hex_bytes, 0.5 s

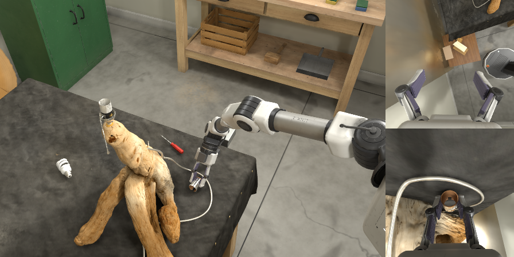R 5 1254 963, -32 79 -52, 85 -1 -53, 32. L 115 587 47, -43 90 6, 66 27 70, 96. Camera 1282, -1 70 71, 100 1 0

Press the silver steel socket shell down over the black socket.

5997F054D6CB75756EFFC7FC8027FC800800800000
